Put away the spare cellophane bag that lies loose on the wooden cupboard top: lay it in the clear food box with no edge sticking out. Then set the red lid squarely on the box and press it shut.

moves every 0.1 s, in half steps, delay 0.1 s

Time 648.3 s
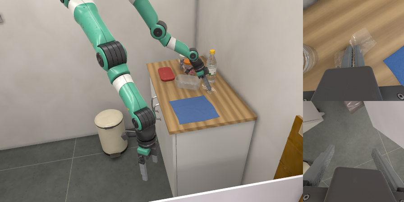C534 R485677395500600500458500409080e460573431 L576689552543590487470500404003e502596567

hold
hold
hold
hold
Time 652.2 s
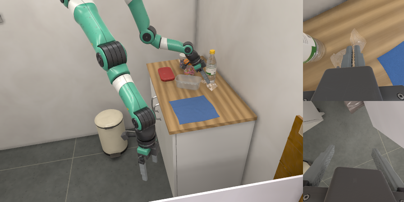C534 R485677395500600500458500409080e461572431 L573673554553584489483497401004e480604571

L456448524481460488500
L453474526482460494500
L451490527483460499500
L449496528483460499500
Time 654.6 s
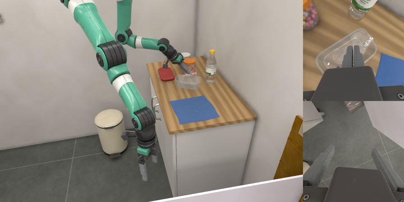C534 R485677395500600500458500409080e460572431 L546671568557582509556470423002e455604576

L497578499504498521500
L499568498503500517500
L499552498502500511500
L499530498
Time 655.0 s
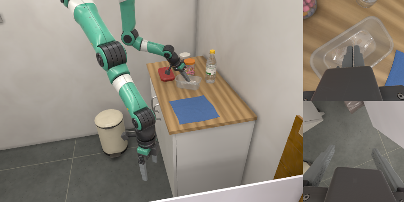C534 R485677395500600500458500409080e460572431 L545684568547587511559478423002e463605574

L498512501501500502500
L500502500
hold
hold
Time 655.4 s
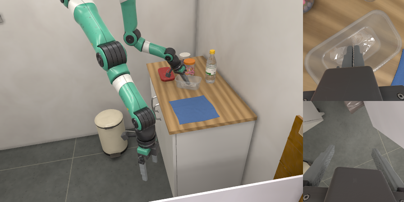C534 R485677395500600500458500409080e460572431 L545686568546588512560479423002e464605574

hold
L500500500500500500526
hold
hold
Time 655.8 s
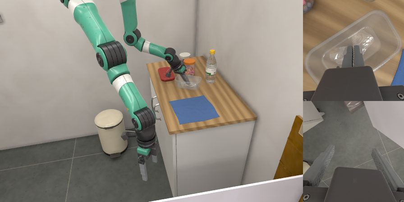C534 R485677395500600500458500409080e460572431 L545686568546588512560479423009e464605574

hold
hold
hold
L500486500498500497500
L500462500497500490500
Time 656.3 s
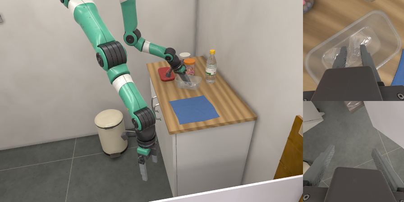C534 R485677395500600500458500409080e460573431 L545686568546588512560479423028e464605574

L498432501497500483500
L498412501496502479500
L496416505500510481500
L492438510509522488500
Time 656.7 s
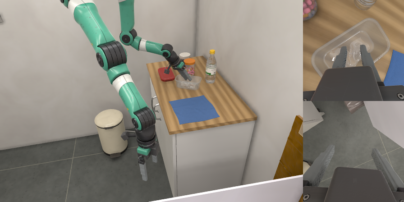C534 R485677395500600500458500409080e460572431 L545675568554583510557472423028e454603576

L486464516519532496500
L483480515523538503500
L483486518524540504500
L483490518520542506500
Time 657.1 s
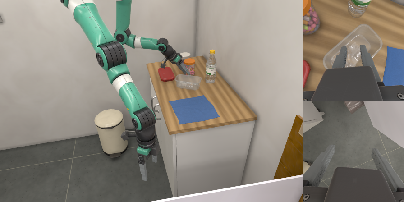C534 R485677395500600500458500409080e460572431 L542668571558581507540479411028e448602576

L483490518519542505500
L482490516519542500500
L482488516519542496503
L480490517516540492500
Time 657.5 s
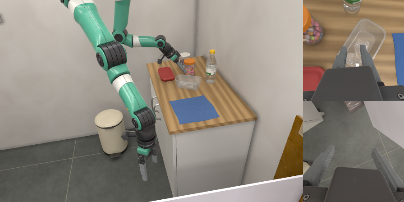C534 R485677395500600500458500409080e460572431 L539666574557582502516491402028e444601573

L483490515514536492500
L486492511512530493500
L492494507509522495500
hold
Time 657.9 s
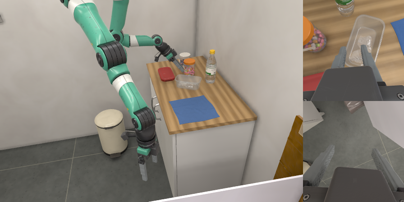C534 R485677395500600500458500409080e460572431 L536664576561579496495498400031e441600568

L498498501
hold
hold
hold
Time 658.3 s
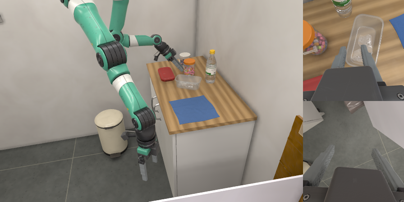C534 R485677395500600500458500409080e460572431 L536664576561579495492500400031e441600567

R500496500e500496500 L501496502
R500484500e500484500 L501484502e500484500
R500466500e501464497 L501466502e500466500
R500448500e507434489 L502448499e498454501
R500438500e509426488 L500440500e498448501
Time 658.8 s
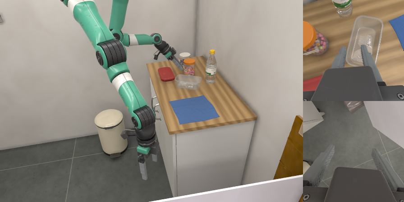C534 R485673395500600500458500409080e461567430 L536660576561579495492500400031e441595567

R500438500e506430491 L499440498e498446501
R500440500e501440497 L500442500e498444501
R499442503e500446500 L500444500e500444500
R500450500e498452504 L500450500e501446502
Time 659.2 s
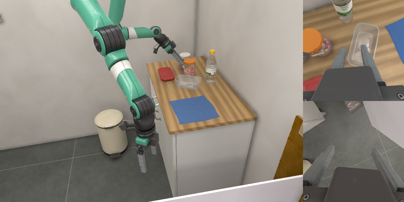C534 R485662395500600500458500409080e462555429 L536649576561579495492500400031e440585567

R500466500e490482515 L500466500e503456501
Re490500515
hold
R500500500 L500500500
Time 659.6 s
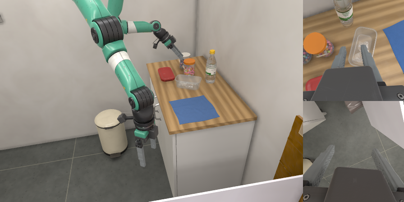C534 R485657395500600500458500409080e460553431 L536644576561579495492500400031e441580567

hold
hold
hold
L489514521500498504500
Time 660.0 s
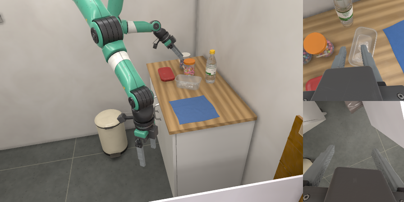C534 R485657395500600500458500409080e461552430 L536644576561579495492500400031e441580567

L476530545500494512500
L462548572502490515500
L454556586507488515500
L448562595510488513500
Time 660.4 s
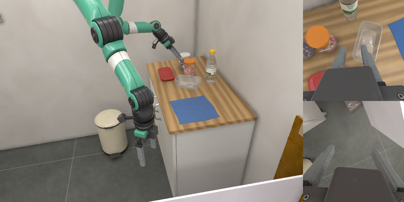C534 R485657395500600500458500409080e461552430 L532650584556582497496500400031e445581561

L445564599511486514500
L445564601513484518500
L446564600514484519500
L446564600512484523500
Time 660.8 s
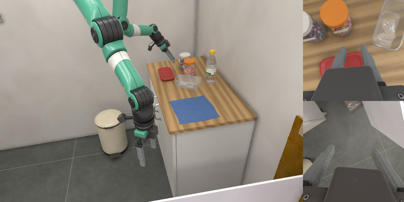C534 R485657395500600500458500409080e461552430 L523661601549587507504506400031e454582559

L446564600507484526500
L445564601504484530500
L446562596502484529500
L454552582498486527500
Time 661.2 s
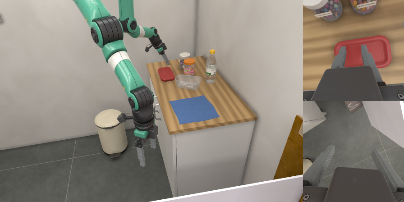C534 R485657395500600500458500409080e461552430 L513672619535593514511511401031e464585568

L464540564495488522500
L480522540
L490510518
hold
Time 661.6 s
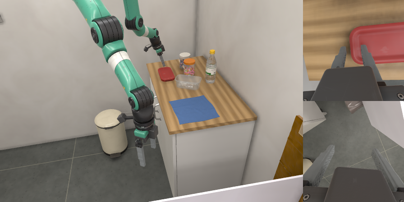C534 R485657395500600500458500409080e461552430 L508679629524596513516510402031e469585577

L500500500501500502500
hold
hold
L503508501497500502500
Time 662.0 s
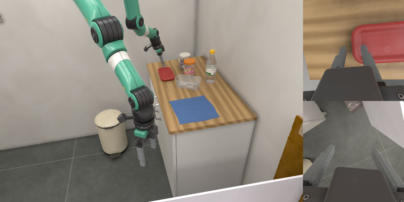C534 R485657395500600500458500409080e461552430 L508679629523596514516510402031e470585577

L505516501491500505500
L511524503485500507500
L512526504482500509500
L511526503484500508500
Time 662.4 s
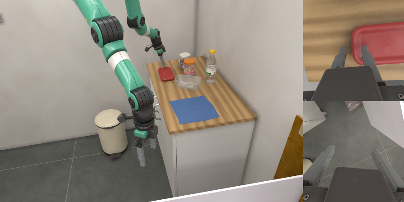C534 R485657395500600500458500409080e461552430 L509682630520598508516505401031e474584584

L508524502487500506500
hold
hold
L500502500500500500469
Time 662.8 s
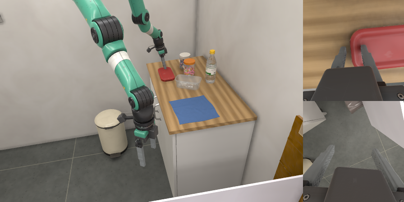C534 R485657395500600500458500409080e461552430 L510685630517599501516499401031e478582592

hold
hold
hold
hold
